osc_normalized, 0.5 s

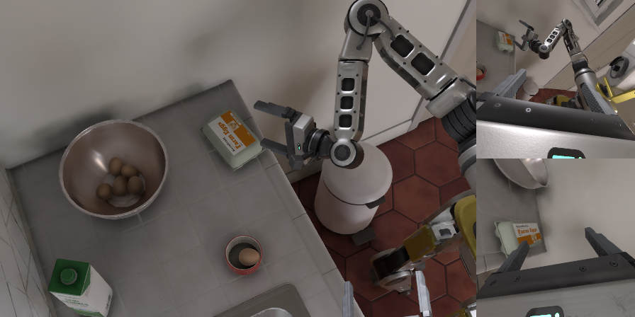R 453 -376 187, 67 -70 -25, 5 -29 95, 110. L 382 77 370, -35 -90 -27, -88 22 42, 110. Camera 662 256 1345, -10 -44 -89, -96 27 -2

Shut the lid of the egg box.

[-0.121, 0.121, 0.160, 0.000, 0.000, 0.000, -1.00, 0.000, 0.000, 0.000, 0.000, 0.000, 0.000, -1.00]
